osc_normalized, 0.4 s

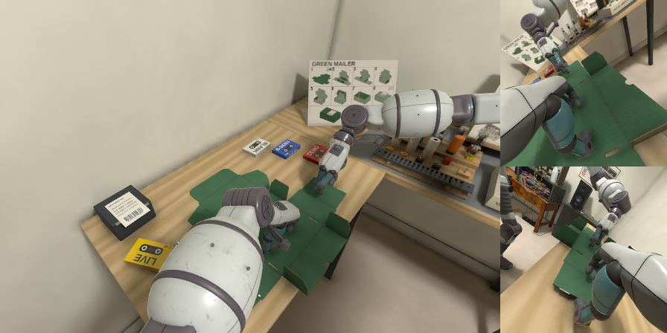R 607 -326 15, 1 18 -98, 1 98 18, 38, tips 23 17 141, 23 96 141, 8 54 93. L 603 -69 10, 1 -1 -100, 1 100 -1, 35, tips 21 -20 139, 23 -96 141, 8 -54 93. Base. Camera 397 292 615, 51 -57 -64, -74 -67 0

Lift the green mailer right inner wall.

[-0.005, 0.000, 0.193, 0.441, 0.000, 0.006, 0.45, 0.005, 0.016, -0.006, 0.000, 0.000, 0.000, 0.000, 0.000, 0.000, 0.000, 0.000, 0.000, 0.000, 0.000, 0.000, 0.44, 0.000, 0.000, 0.000, 0.000, 0.000, 0.000, 0.000, 0.000, 0.000, 0.000, 0.000, 0.000]
